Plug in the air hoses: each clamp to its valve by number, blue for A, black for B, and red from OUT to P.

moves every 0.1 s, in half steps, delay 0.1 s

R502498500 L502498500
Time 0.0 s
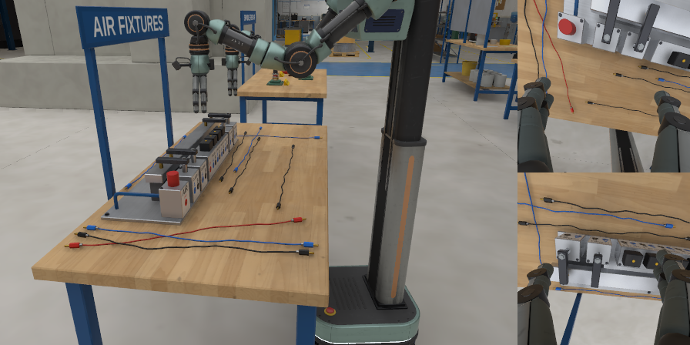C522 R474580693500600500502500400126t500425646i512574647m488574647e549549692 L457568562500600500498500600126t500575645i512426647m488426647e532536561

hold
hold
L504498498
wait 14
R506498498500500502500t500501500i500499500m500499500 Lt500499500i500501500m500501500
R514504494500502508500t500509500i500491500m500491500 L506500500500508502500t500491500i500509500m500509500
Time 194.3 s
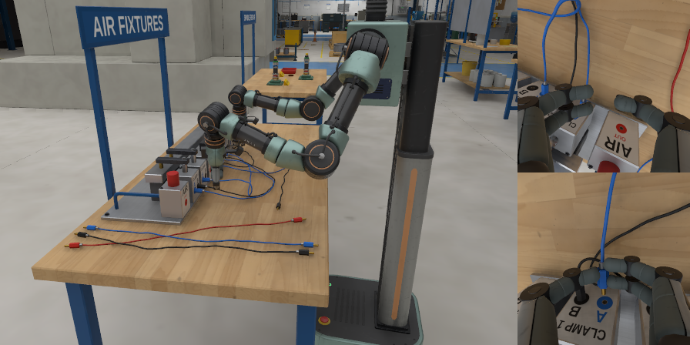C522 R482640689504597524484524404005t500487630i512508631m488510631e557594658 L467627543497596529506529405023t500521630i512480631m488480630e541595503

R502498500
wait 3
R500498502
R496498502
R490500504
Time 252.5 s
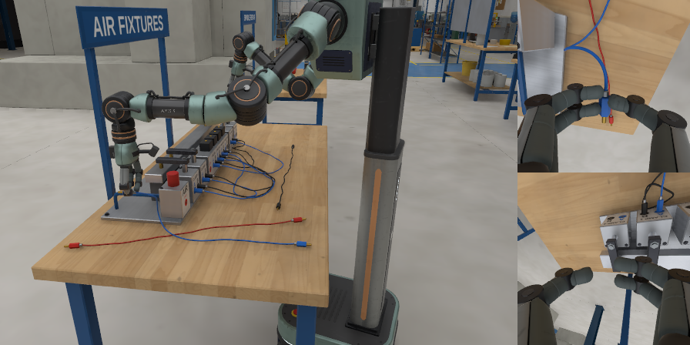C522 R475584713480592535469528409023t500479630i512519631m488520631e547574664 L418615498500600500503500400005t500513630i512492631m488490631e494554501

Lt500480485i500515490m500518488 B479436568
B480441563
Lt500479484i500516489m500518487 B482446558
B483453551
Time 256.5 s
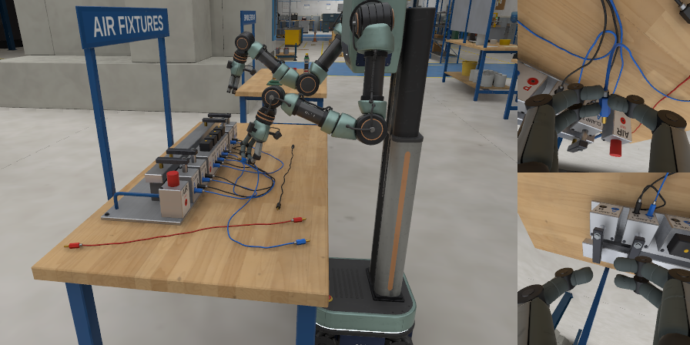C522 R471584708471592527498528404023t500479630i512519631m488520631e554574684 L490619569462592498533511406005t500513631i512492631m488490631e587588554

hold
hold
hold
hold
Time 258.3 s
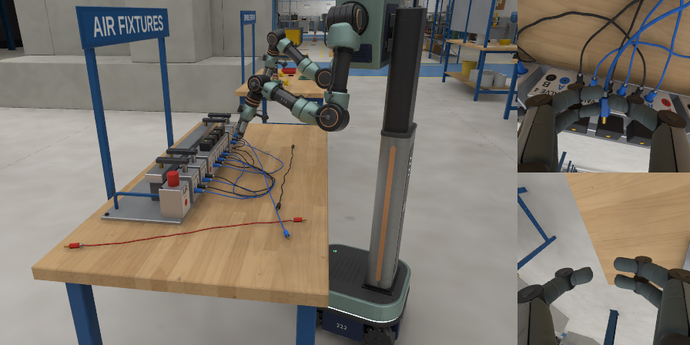C522 R518584783484592537460528413023t500479630i512519631m488520631e583574726 L481619647463592513493511401005t500513631i512492631m488490631e565588592

B501473439
B502477449
B501483461
B501489475
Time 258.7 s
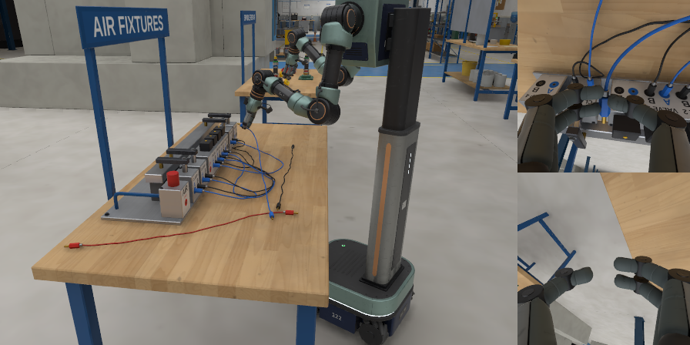C522 R547584809490592538446528420023t500479630i512519631m488520631e602574741 L487619681466592519476511403005t500513631i512492631m488490631e561588613

B500495488
hold
hold
hold
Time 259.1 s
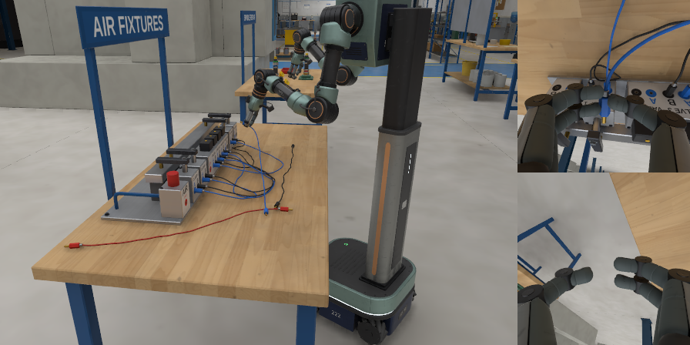C522 R553584812492592539444528422023t500479630i512519631m488520631e607574745 L489619686467592520473511404005t500513631i512492631m488490631e560588619

hold
hold
hold
L502504512498498496500
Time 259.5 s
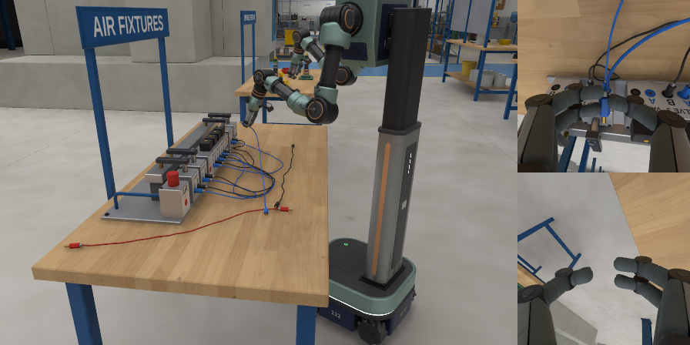C522 R553584812492592539444528422023t500479630i512519631m488520631e607574745 L488619686467592520473511404005t500513631i512492631m488490631e560588618

L501510530494498488500
L502520556489496478500
L501526578485494473500
L503532590483492469500
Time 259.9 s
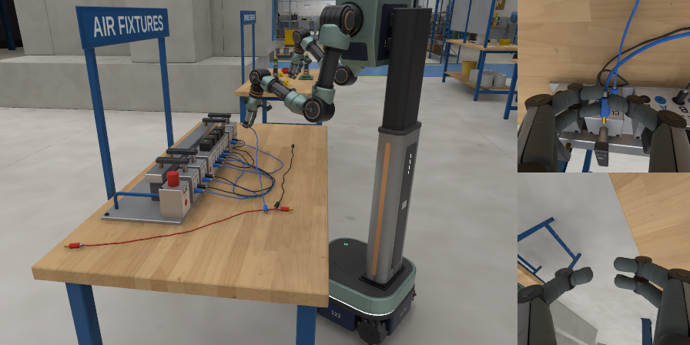C522 R553584812492592539444528422023t500479630i512519631m488520631e607574745 L488623694477596514476509403005t500513631i512492631m488490631e559589630

L503534590481492469500
L501540574483494473500
L496544554489494480500
L493548526496496490500
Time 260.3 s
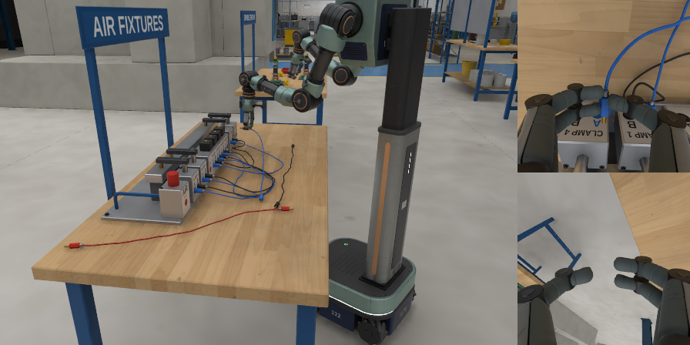C522 R553584812492592539444528422023t500479630i512519631m488520631e607574745 L489631711497600501482501402005t500513631i512492631m488490631e550584656

L490546510498498496500
L492534500
L494520500
L498508500
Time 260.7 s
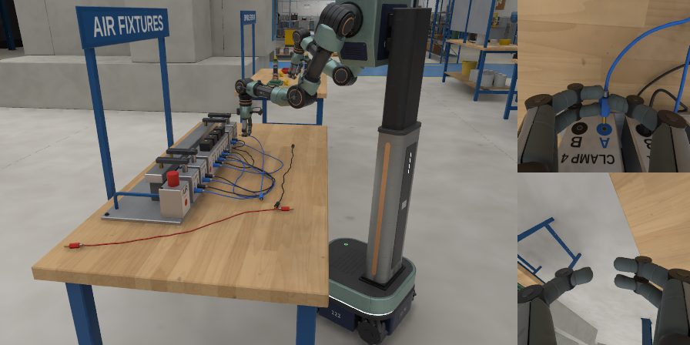C522 R553584812492592539444528422023t500479630i512519631m488520631e607574745 L487640714500600499484499401005t500513631i512492631m488490631e546581660

hold
hold
L502498498
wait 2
L500498498
hold
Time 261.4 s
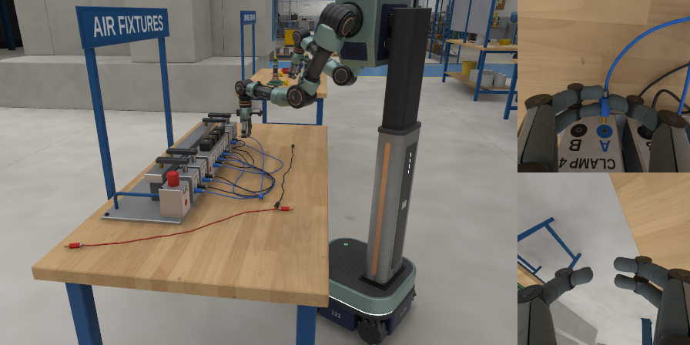C522 R553584812492592539444528422023t500479630i512519631m488520631e607574745 L486641714500600500484500401005t500513631i512492631m488490631e546581660

Li500519488
L502498498
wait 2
L500498498
L494498498500502500500
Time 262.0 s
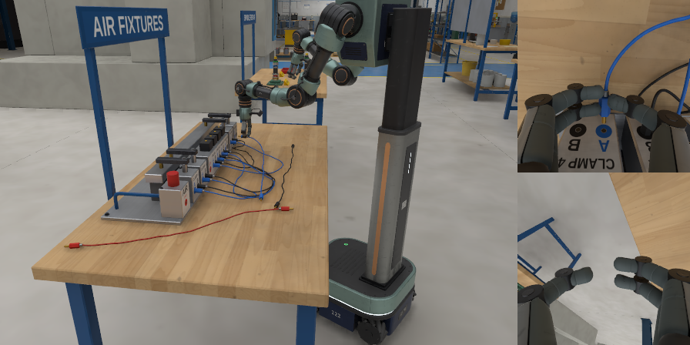C522 R553584812492592539444528422023t500479630i512519631m488520631e607574745 L486641714500600500484500401005t500513631i512492631m488490631e546581660

L488498500
L484498501502502500500
L484498501
L484498501500502500500
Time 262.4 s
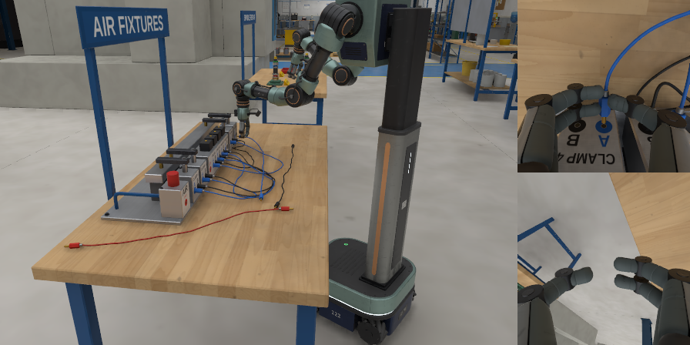C522 R553584812492592539444528422023t500479630i512519631m488520631e607574745 L483641714500600500482500402005t500513631i512492631m488490631e543580660

L482498501
L480496503
L476494503
L466494505
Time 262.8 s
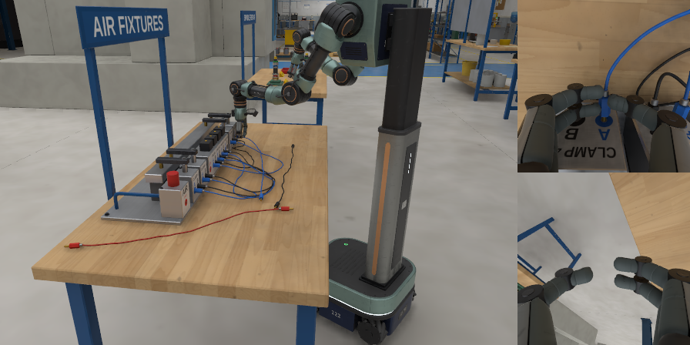C522 R553584812492592539444528422023t500479630i512519631m488520631e607574745 L480641714501600500482500402005t500513631i512492631m488490631e540578661

L462492505
L456492506i500521484m500522485
L458494505
L456494506
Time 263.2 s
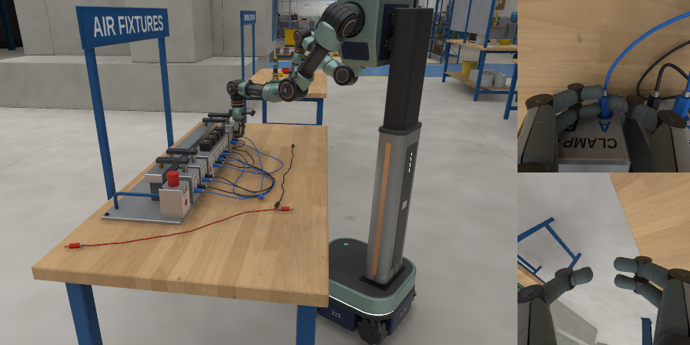C522 R554584812491592539444528422023t500479630i512519631m488520631e607574745 L478641714503600499481500402004t500512630i512492631m488490631e536575663

hold
hold
hold
L470494503
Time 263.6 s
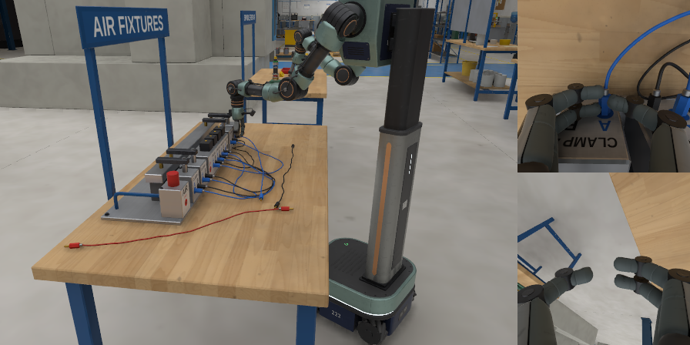C522 R554584812491592539444528422023t500479630i512519631m488520631e607574745 L478641715502600499481500402004t500512630i512492631m488490631e535575664

L484496501
L496496500
L506498498
L508498498
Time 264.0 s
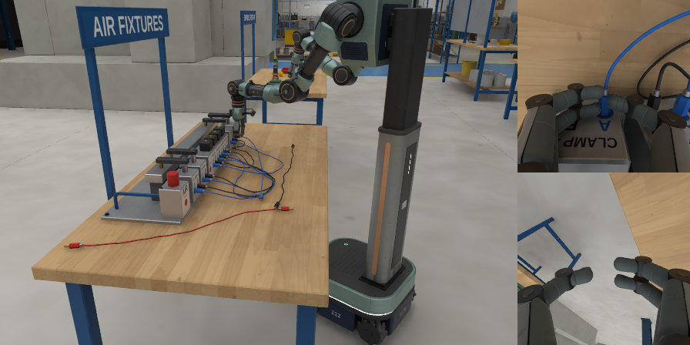C522 R553584812492592539444528422023t500479630i512519631m488520631e607574745 L478641715500600500482500402004t500512630i512492631m488490631e537577663

hold
hold
hold
L506498498t500480485i500516489m500517489
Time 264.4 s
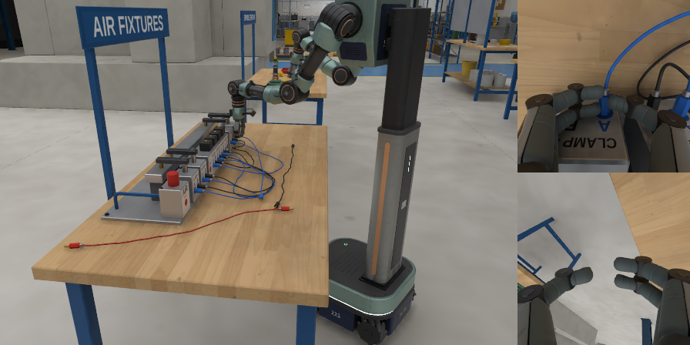C522 R552584812492592539444528422023t500479630i512519631m488520631e607574745 L478641714500600500482500402004t500512630i512492631m488490631e538577662

Lt500493496i500506497m500506497
Lt500501500i500499500m500499500
Lt500502500i500498500m500498500
Lt500503500i500496500m500497500
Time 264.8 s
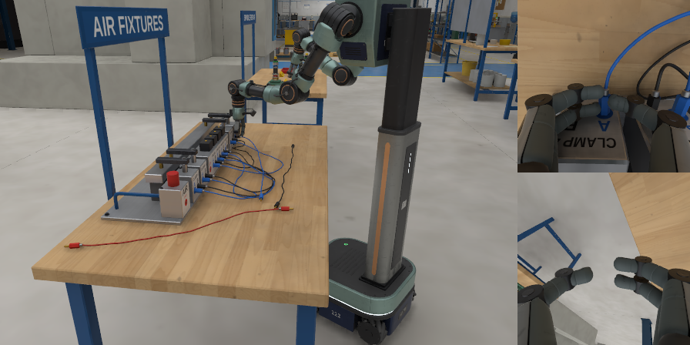C522 R553584812492592539444528422023t500479630i512519631m488520631e607574745 L478641714500600500482500402006t500513630i512492631m488489631e539577662

Lt500504500i500495500m500496500
Lt500509500i500489500m500490500
Lt500506499i500491499m500493499
hold
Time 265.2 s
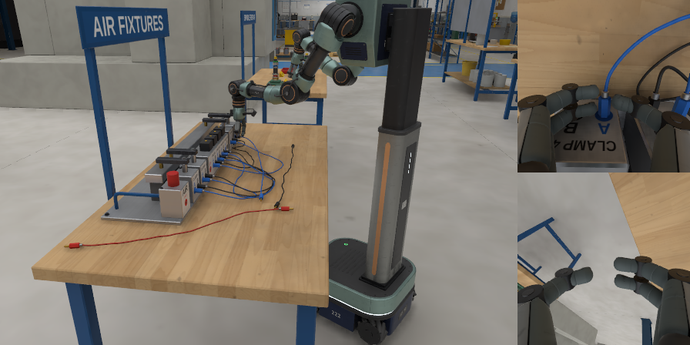C522 R553584812492592539444528422023t500479630i512519631m488520631e607574745 L479641714500600500482500402019t500520630i512485631m488483631e539578662

Lt500500499m500499500
hold
L500498500
hold
hold
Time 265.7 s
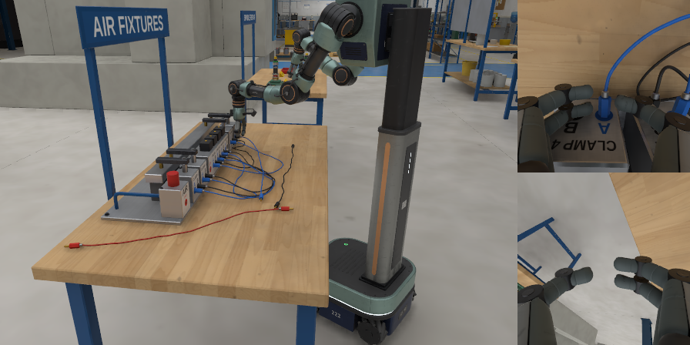C522 R553584812492592539444528422023t500479630i512519631m488520631e607574745 L479641714500600500482500402024t500521629i512480630m488480631e539578662

L500496498
L500486498
L502474498
L508460498
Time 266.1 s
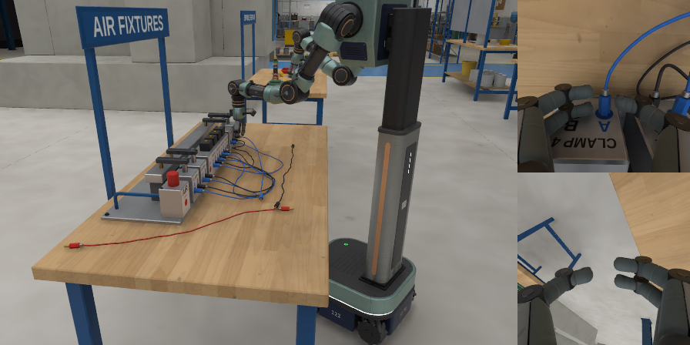C522 R553584812492592539444528422023t500479630i512519631m488520631e607574745 L478640714500600500482500402024t500521629i512480630m488480631e538577662

L514450494
L521448481
L527458465
L526476437
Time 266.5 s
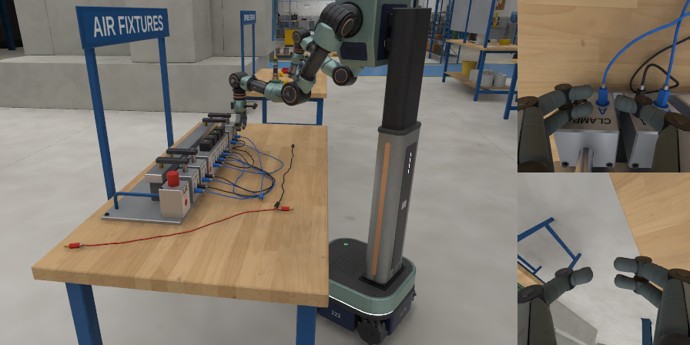C522 R553584812492592539444528422023t500479630i512519631m488520631e607574745 L481631713500600500482500402024t500521629i512480630m488480631e541579660

L523490413
L520502399
L519506403
L513506425500500500500
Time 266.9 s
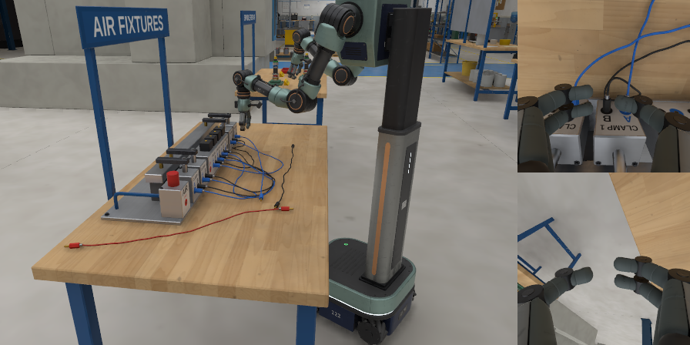C522 R553584812492592539444528422023t500479630i512519631m488520631e607574745 L485628697500600500482500402024t500521629i512480630m488480631e545585646

L508502452
L505500478
hold
L502498500
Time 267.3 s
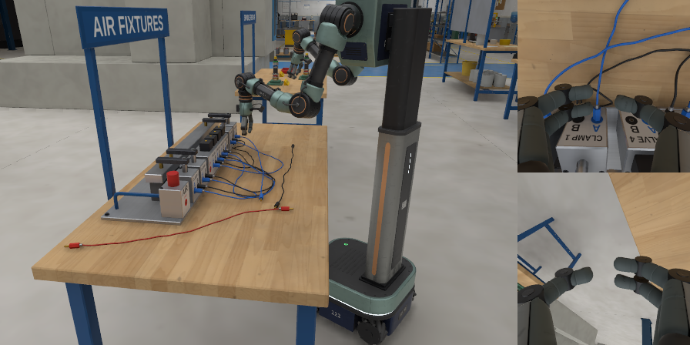C522 R553584812492592539444528422023t500479630i512519631m488520631e607574745 L487629686500600500482500402024t500521629i512480630m488480631e546586633

hold
B500500501
B502497508
B504492521
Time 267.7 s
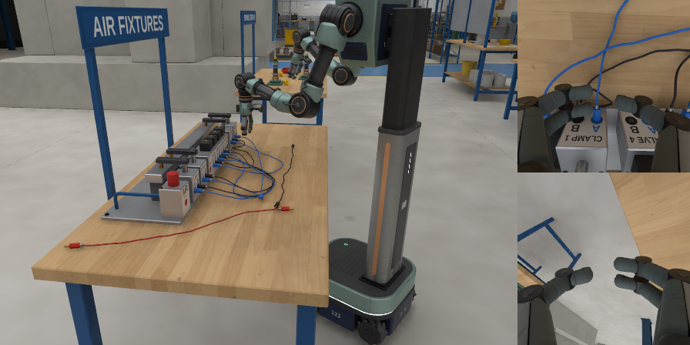C522 R553584812492592539444528422023t500479630i512519631m488520631e607574745 L487629686500600500482500402024t500521629i512480630m488480631e546586633

B508486537
B511481550
B515477562
B516475569
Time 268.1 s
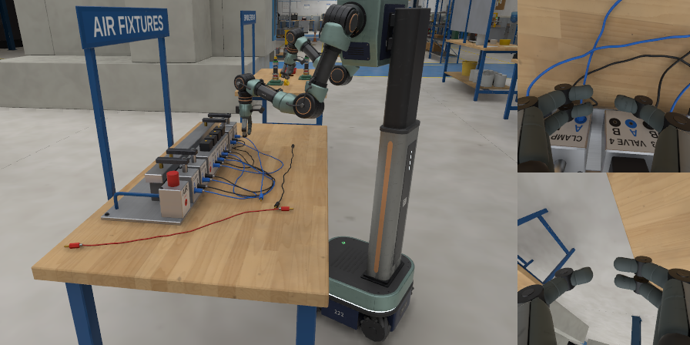C522 R540584810488592538452528417023t500479630i512519631m488520631e601574748 L487629678500600500491500400024t500521629i512480630m488480631e550586632

B517473573
B518473575
B517473573
B516476566
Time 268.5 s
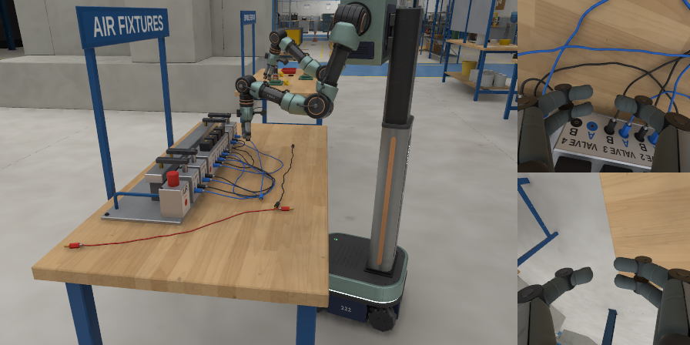C522 R514584803481592535470528409023t500479630i512519631m488520631e586574755 L489629663500600500512500401024t500521629i512480630m488480631e561586630

B513480556
B510484545
B506489530
B503495514
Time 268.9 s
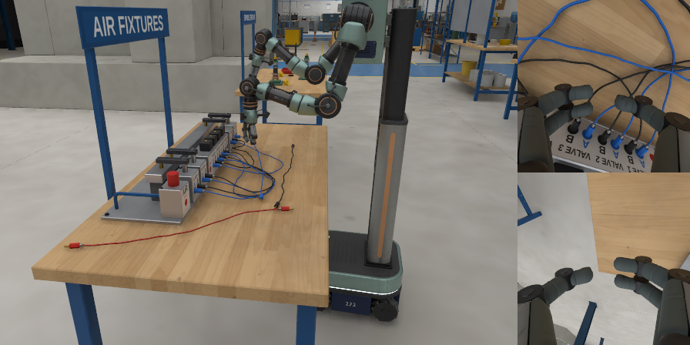C522 R493584793475592531486528405023t500479630i512519631m488520631e573574757 L493629651500600500529500404024t500521629i512480630m488480631e569586630

hold
hold
hold
hold
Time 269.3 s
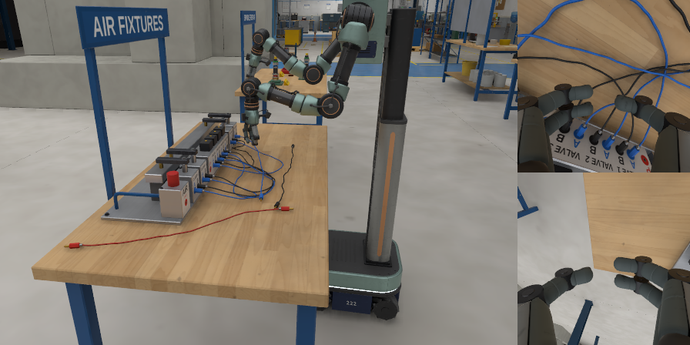C522 R491584790474592530488528405023t500479630i512519631m488520631e571574757 L494629648500600500531500405024t500521629i512480630m488480631e570586630

hold
hold
hold
L502498500
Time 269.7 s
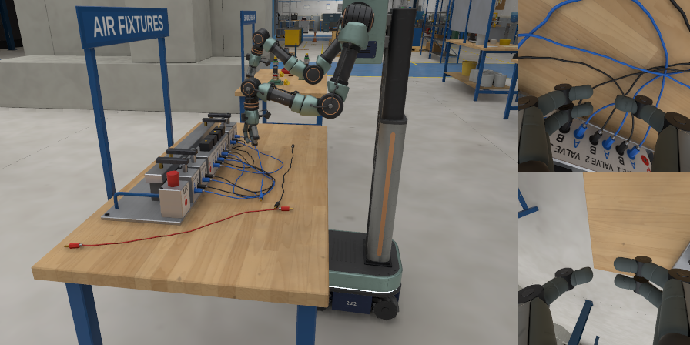C522 R491584791474592530488528405023t500479630i512519631m488520631e571574758 L494629649500600500531500405024t500521629i512480630m488480631e570586630

hold
hold
L503498486500494500500
L505500468500486500500
L508502440500474500500
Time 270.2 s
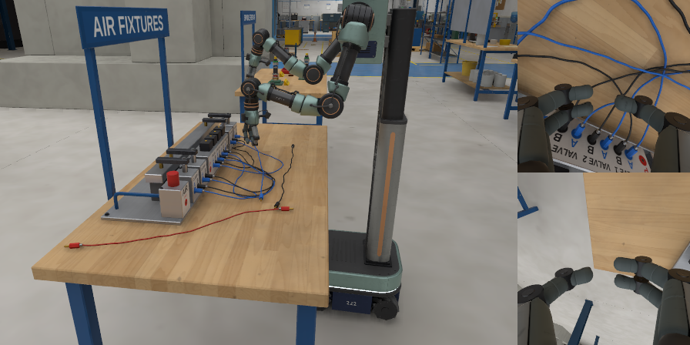C522 R491584791474592530488528405023t500479630i512519631m488520631e571574758 L494629647500600500534500406024t500521629i512480630m488480631e570586630

L511504418500464500500
L513504401500456500500
L512504399500454500500
L512504399500456500500
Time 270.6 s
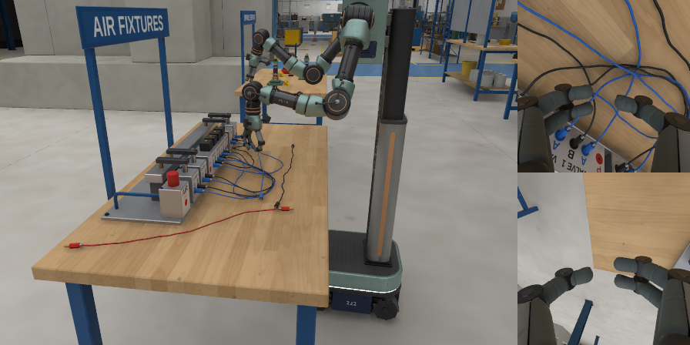C522 R491584790474592530488528405023t500479630i512519631m488520631e571574758 L496630629500600500557500418024t500521629i512480630m488480631e572582613

L512504397500454500500
L512504399500454500500
L514504399500454500500
L514504399500456502500
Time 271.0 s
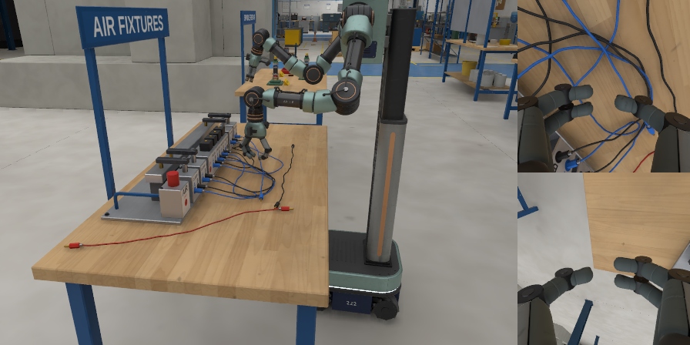C522 R491584790474592530488528405023t500479630i512519631m488520631e571574758 L498632608500600500581500441024t500521629i512480630m488480631e575571593

L512504397500454502500
L512504399500454500500
L512504399500454500500
L513502401498456500500
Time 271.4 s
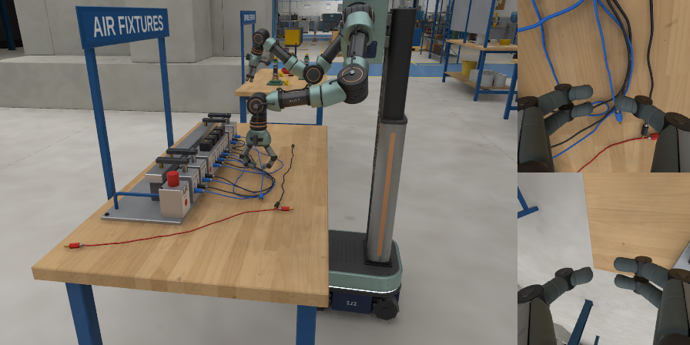C522 R491584790474592530488528405023t500479630i512519631m488520631e571574758 L500633587500600500596500471024t500521629i512480630m488480631e578558580

L513502409498460500500
L510502432500470500500
L508500456500480500500
L505498480500490500500
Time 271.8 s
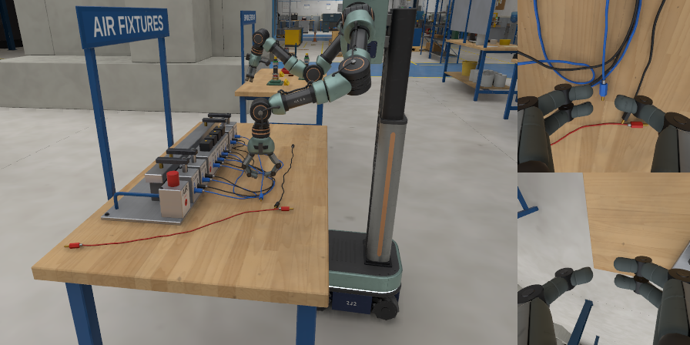C522 R491584790474592530488528405023t500479630i512519631m488520631e571574758 L502634570500600501600500496024t500521629i512480630m488480631e577550575

L504498494498496500500
hold
hold
hold
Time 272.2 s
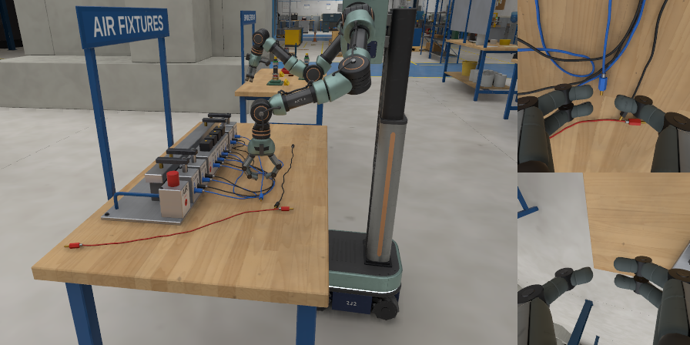C522 R491584790474592530488528405023t500479630i512519631m488520631e571574758 L502634568500600500600500500024t500521629i512480630m488480631e577549574

hold
L504496504
hold
hold
L502496502
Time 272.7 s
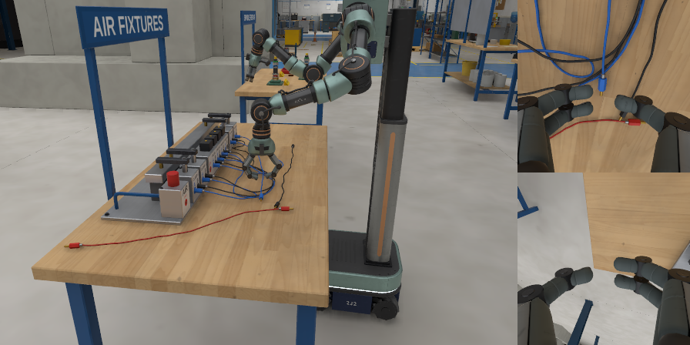C522 R491584790474592530488528405023t500479630i512519631m488520631e571574758 L502634568500600500600500499024t500521629i512480630m488480631e577549574

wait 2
L502510502500504500500
L502524502500508500500
L502542502500512500500
L500554502500514502500
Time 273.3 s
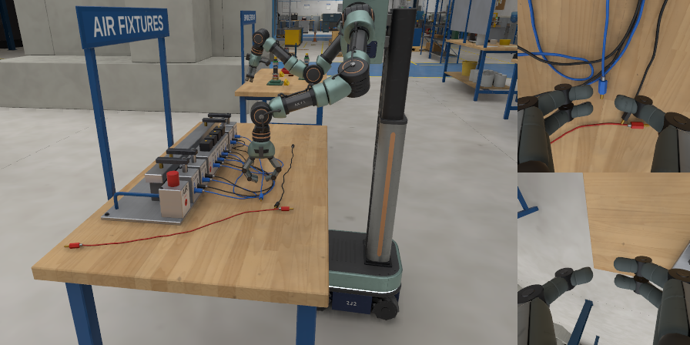C522 R491584790474592530488528405023t500479630i512519631m488520631e571574758 L502638568500600500600500496024t500521629i512480630m488480631e577552576

L502556504500512502500
L506548504500508500500
L512530502
L520514499
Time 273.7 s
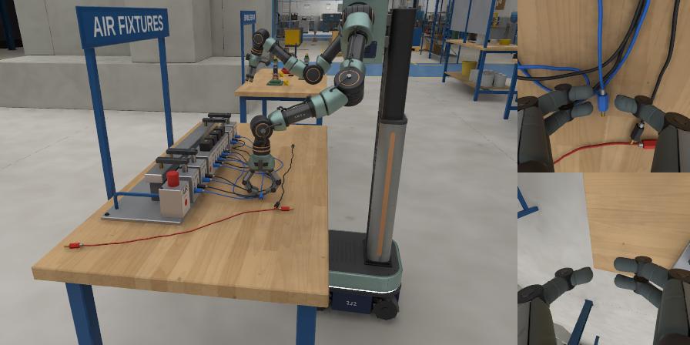C522 R491584790474592530488528405023t500479630i512519631m488520631e571574758 L503649569500600501599500488024t500521629i512480630m488480631e575560583

L528504497
L532498495
L530496497
L528496497
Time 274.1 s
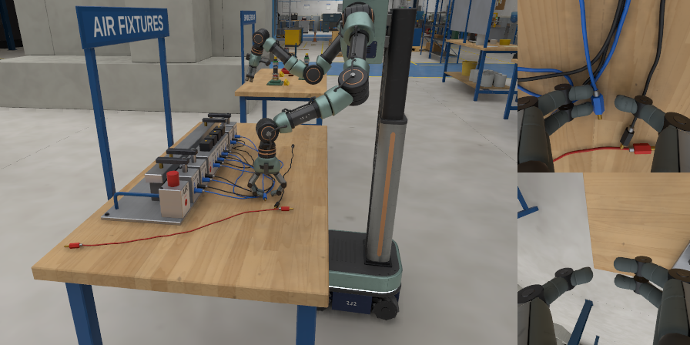C522 R491584790474592530488528405023t500479630i512519631m488520631e571574758 L508650568500600500599500488024t500521629i512480630m488480631e579559581

L514492498
L502486498
L496484500
L494486498
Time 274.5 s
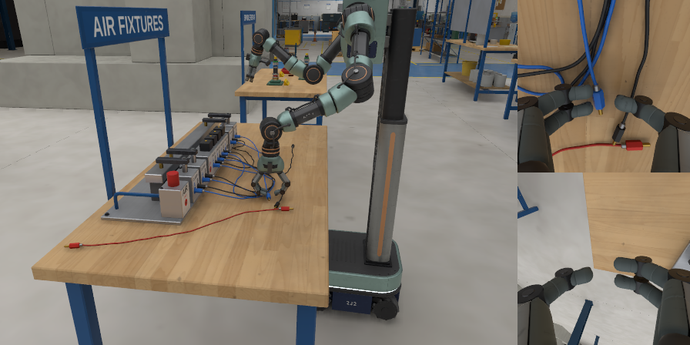C522 R491584790474592530488528405023t500479630i512519631m488520631e571574758 L510649567500600500599500488024t500521629i512480630m488480631e581557579

hold
L500494500
hold
hold
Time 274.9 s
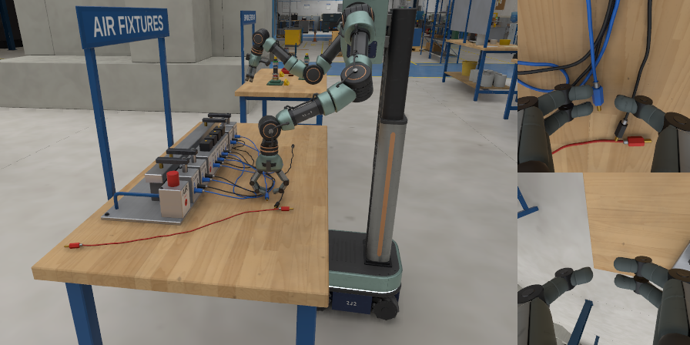C522 R491584790474592530488528405023t500479630i512519631m488520631e571574758 L509648567500600500599500488024t500521629i512480630m488480631e580556578

L504488502
L502476502
L502458500
L502444502
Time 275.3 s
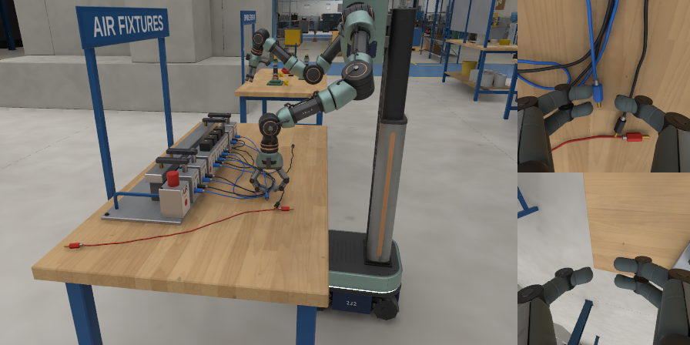C522 R491584790474592530488528405023t500479630i512519631m488520631e571574758 L509645567500600500599500488024t500521629i512480630m488480631e581554577

L500444504500494500500
L494454508500488500500
L492470508500486500500
L492484508500488500500
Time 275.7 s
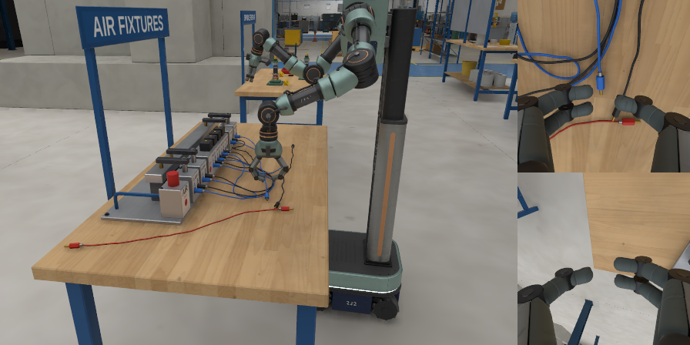C522 R491584790474592530488528405023t500479630i512519631m488520631e571574758 L508635568500600500600500493024t500521629i512480630m488480631e580544571

L496494504500492500500
hold
hold
hold
L502506496
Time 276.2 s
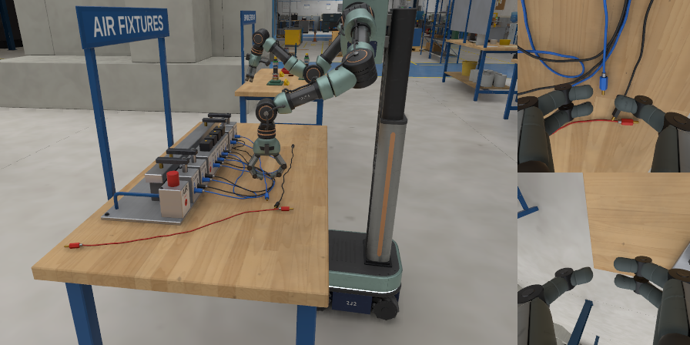C522 R491584790474592530488528405023t500479630i512519631m488520631e571574758 L507634568500600500600500498024t500521629i512480630m488480631e580544571

L502518488500498502500
L501536482
L501550478500496500500
L503556486
